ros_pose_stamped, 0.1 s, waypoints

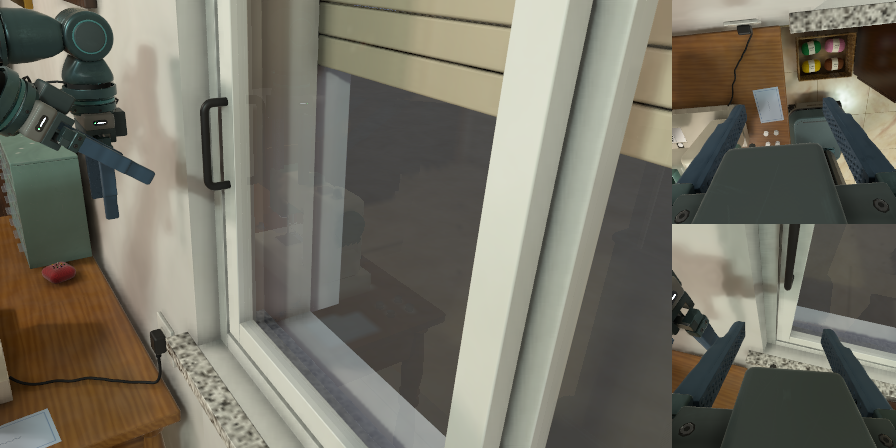R 800 81 1306, 79 14 -59, 17 -99 -1, 80. L 794 221 1209, 0 0 -100, 0 -100 0, 80. Camera 633 -636 1544, 51 75 -41, 84 -55 4
right_pose: {position: {x: 0.7998, y: 0.0815, z: 1.3060}, orientation: {x: -0.890, y: -0.073, z: -0.448, w: 0.042}}
right_gripper: {position: 0.0799}
left_pose: {position: {x: 0.7941, y: 0.2207, z: 1.2091}, orientation: {x: -1.000, y: 0.000, z: 0.001, w: 0.000}}
left_gripper: {position: 0.0800}

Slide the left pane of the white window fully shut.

finished: true
